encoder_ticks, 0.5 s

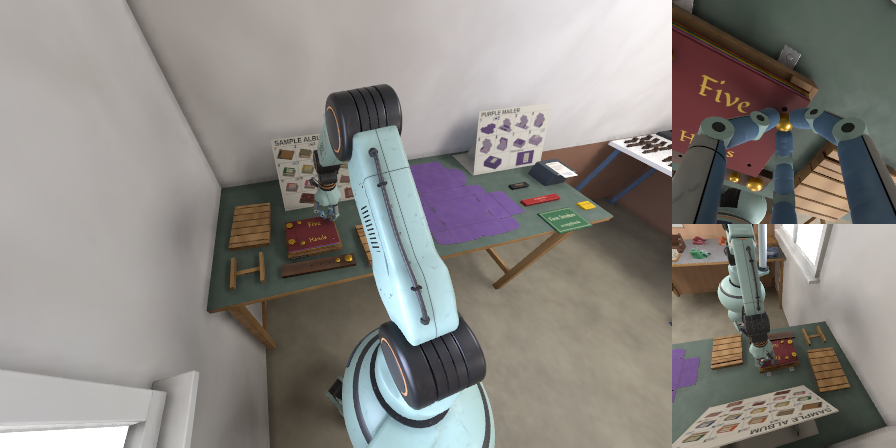R joints 25 41 92 4 42 93, 486 -235 76, 0 0 -100, -52 -86 0, 13, tips 0 -14 146, 12 7 146, -13 8 146. Torso joints 302. Base. Head -43 50. Camera 26 157 731, 47 -45 -76, -69 -73 0
2336,2515,3094,2094,2525,3105,13,0,-14,146,12,7,146,-13,8,146,302,0,0,2048,1554,2612

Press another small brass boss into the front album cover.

2331,2528,3074,2093,2531,3110,0,0,-9,144,6,5,143,-7,4,143,302,0,0,2048,1556,2612
